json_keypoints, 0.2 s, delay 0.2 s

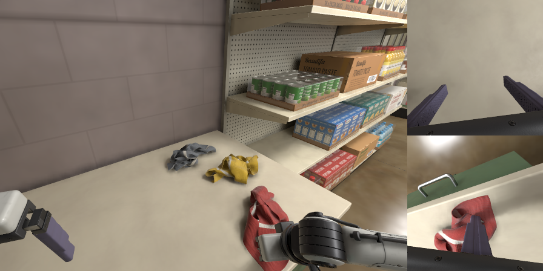R 498 -174 838, 50 5 -86, -10 99 0, 0. L 361 308 1012, 25 7 -97, 27 -96 0, 128. Base. Head 0 27. Camera 160 0 1355, 89 0 -45, 0 -100 0
{"right": {"points": [437.2, -180.7, 941.2, 498.7, -184.2, 837.7, 496.7, -164.3, 837.8]}, "left": {"points": [330.8, 299.4, 1128.0, 380.4, 236.6, 1011.9, 340.7, 379.1, 1012.1]}, "base": [0.0, 0.0, 0.000], "head": [0.000, 0.470]}

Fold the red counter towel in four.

{"right": {"points": [429.9, -186.0, 937.8, 490.6, -189.3, 833.9, 488.6, -169.4, 834.0]}, "left": {"points": [331.7, 299.2, 1127.5, 381.2, 236.5, 1011.4, 341.5, 379.0, 1011.7]}, "base": [-0.1, 0.0, 0.000]}
